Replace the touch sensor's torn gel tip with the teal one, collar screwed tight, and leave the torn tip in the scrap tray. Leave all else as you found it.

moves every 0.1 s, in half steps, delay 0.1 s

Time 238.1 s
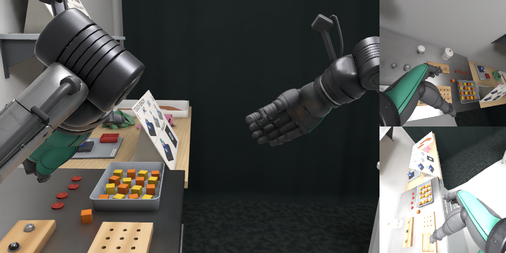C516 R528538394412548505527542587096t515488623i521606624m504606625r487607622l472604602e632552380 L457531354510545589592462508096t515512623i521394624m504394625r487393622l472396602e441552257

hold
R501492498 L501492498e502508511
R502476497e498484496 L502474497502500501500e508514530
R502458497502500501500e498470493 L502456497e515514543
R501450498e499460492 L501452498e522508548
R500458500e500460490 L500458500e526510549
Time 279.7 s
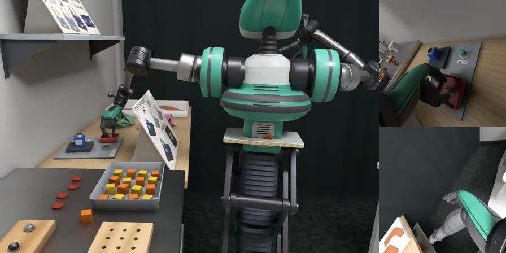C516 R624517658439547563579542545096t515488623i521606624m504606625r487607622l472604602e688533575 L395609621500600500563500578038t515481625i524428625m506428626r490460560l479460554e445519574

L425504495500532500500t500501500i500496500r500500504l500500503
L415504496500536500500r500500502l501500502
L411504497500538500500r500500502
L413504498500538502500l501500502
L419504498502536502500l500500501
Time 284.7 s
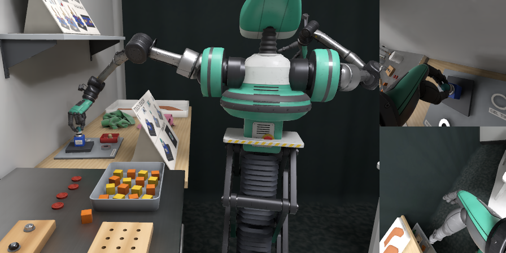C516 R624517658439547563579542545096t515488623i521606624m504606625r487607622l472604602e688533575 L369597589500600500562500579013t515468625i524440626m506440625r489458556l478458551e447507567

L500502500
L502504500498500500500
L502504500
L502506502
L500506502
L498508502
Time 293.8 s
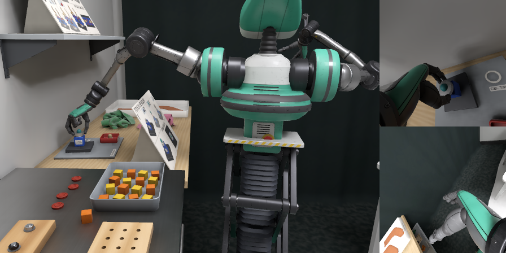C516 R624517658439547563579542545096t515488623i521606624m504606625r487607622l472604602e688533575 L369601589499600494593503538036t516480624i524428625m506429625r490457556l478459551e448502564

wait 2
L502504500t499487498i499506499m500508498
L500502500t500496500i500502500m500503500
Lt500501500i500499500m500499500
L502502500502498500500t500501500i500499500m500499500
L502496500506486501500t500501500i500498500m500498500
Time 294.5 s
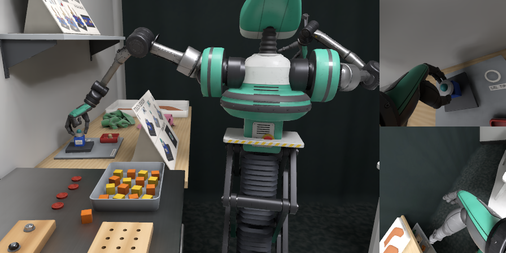C516 R624517658439547563579542545096t515488623i521606624m504606625r487607622l472604602e688533575 L369601589500600494593502538040t516482624i524426625m506427626r490457556l478459551e448501563

L498488500510472501500t500502500i500498500m500498500
L494482499508464501500t500505500i500495500m500493500r500501501l500501501
L491486495504462500500t499507500i500492500m500491500r500500503
L487494490500464500500r500501504l500501504
L484502486500464500500r500502507
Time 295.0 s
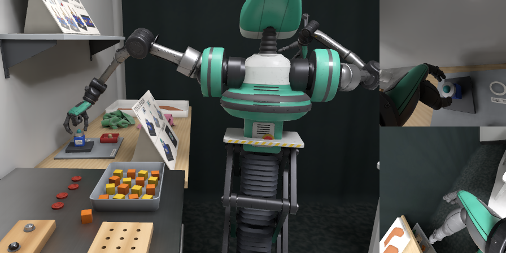C516 R624517658439547563579542545096t515488623i521606624m504606625r487607622l472604602e688533575 L368598588500600500578500563055t515488624i524418625m506418626r490458559l478460552e448504564

L488508487500464500500l501501506
L499514490500466500500r500501504
L510512483500478500500r500500502l501501504
L515510470t501499500r500500502
L503510461
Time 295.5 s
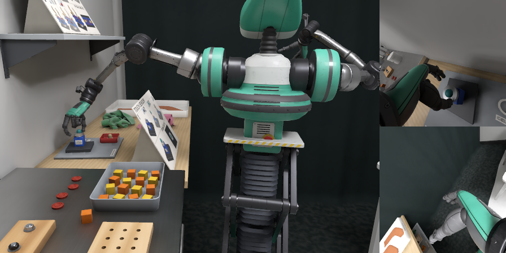C516 R624517659439547563579542545096t515488623i521606624m504606625r487607622l472604602e688533575 L368599584499600501561500579059t516491624i524417625m506417626r490460565l479461559e447506565

L487510459
L470508469t499496500
L458508483t500492501
L455508507t504491501
L459506527t509492501
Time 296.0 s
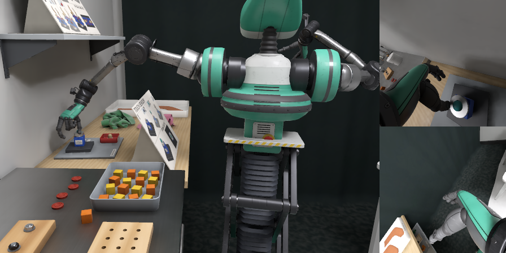C516 R624517658439547563579542545096t515488623i521606624m504606625r487607622l472604602e688533575 L362599577500600500562499579056t507488624i524417625m506417626r490460566l479461560e445511565

L475508541t511496501
L494508547t509502501
L515506544t505505500
L532504534t502510500
L542504515t498511500
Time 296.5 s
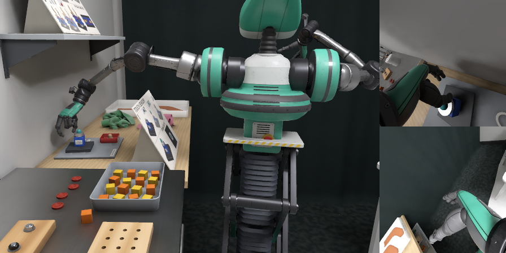C516 R624517659439548563579542545096t515488623i521606624m504606625r487607622l472604602e688533575 L361600587500600500561500579050t524482624i524417625m506417626r490460566l479461560e445515568

L544504495t494511500
L535504474t493508500
L522504461t492503500
L501504456t491498500
L483504460t493494500
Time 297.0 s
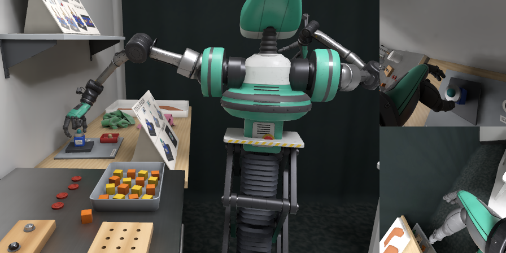C516 R624517658439547563579542545096t515488623i521606624m504606625r487607622l472604602e688533575 L368600581499600501562500579066t515498624i524417625m506417626r490460566l479461560e447506564

L464504472t496492501
L457504491t500491501
L457504511498500500500t504491501
L463504529t509493501
L479504545t511498501
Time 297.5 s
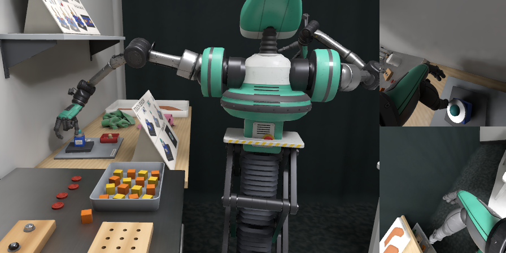C516 R624517658439547563579542545096t515488623i521606624m504606625r487607622l472604602e688533575 L360600579500600500562500579051t508483624i524417625m506417626r490460566l479461560e445514566

L498506549t510503501
L519506542t507507501
L536506532t504512501
L546506513t498513500
L545504491t494513500
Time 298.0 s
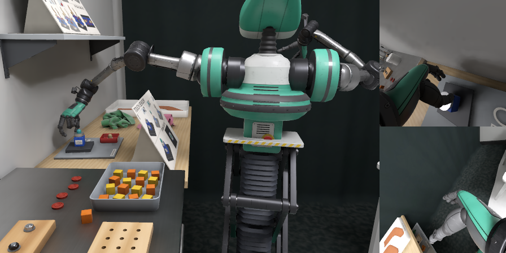C516 R624517659439548563579542545096t515488623i521606624m504606625r487607622l472604602e688533575 L364600587499600500561500579055t525487625i524417625m506417626r490460566l479461560e445513567

L535504470t493508500
L517504460t492502500
L495502458t491497500
L477502462t493493500
L463502476t497490500
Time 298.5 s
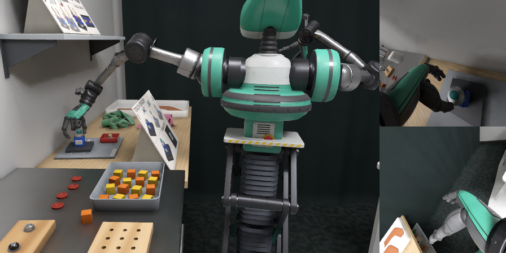C516 R624517658439547563579542545096t515488623i521606624m504606625r487607622l472604602e688533575 L367600579500600500562500579067t511499624i524417625m506417626r490460566l479461560e446507564

L455504493t501489500
L458504515t505490501
L466504534t510493501
L485506546t511499501
L504506548t509503501
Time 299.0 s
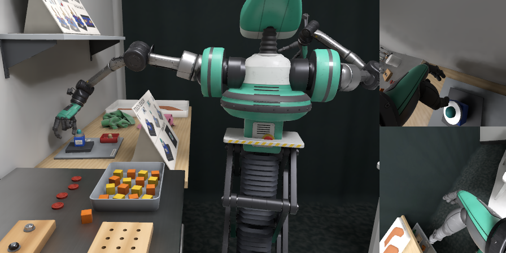C516 R624517658439547563579542545096t515488623i521606624m504606625r487607622l472604602e688533575 L358600581500600500562500579049t513481623i524417625m506417626r490460566l479461560e444516568

L525506539t506507501
L540506528t502511501
L545506507t497513501
L541504491t493512500
L525496491t492507500
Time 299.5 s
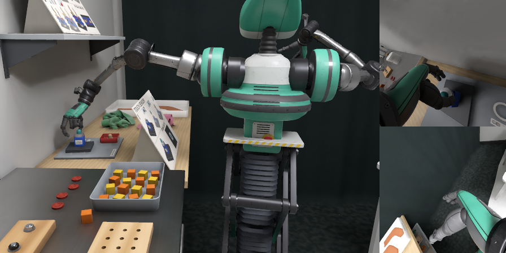C516 R624517659439548563579542545096t515488623i521606624m504606625r487607622l472604602e688533575 L366600587499600500561500579061t524493624i524417625m506417626r490460566l479461560e445511566

L508492501t491501500
L502492518494500497500t494498500
L509500527489500493500t498496500
L509512523t500496500
L505520511496502497500t501497500
